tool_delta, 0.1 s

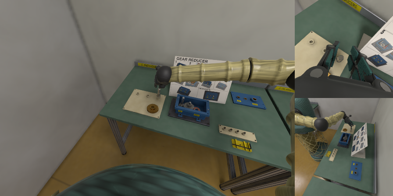R 85 521 645, 0 77 64, 100 0 1, 36. Base. Camera 667, 0 72 70, 100 0 0

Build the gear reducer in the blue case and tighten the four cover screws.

R499499502500501500500 B500500500
